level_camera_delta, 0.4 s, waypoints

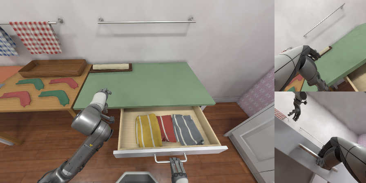R 200 711 125, -3 38 93, -2 -93 38, 3, tips 17 43 133, 22 61 135, 6 62 135, -11 64 131. L -171 478 376, 0 88 47, 0 47 -88, 96, tips 9 5 134, 25 -107 136, 7 -107 135, -12 -108 131. Base. Head 0 46. Camera 1429, 0 72 70, 100 0 0

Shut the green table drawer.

R500500499500500500497t503531485i500480492m499489495r500495499 L500500500t500500500i500501500r500500500 B500500500
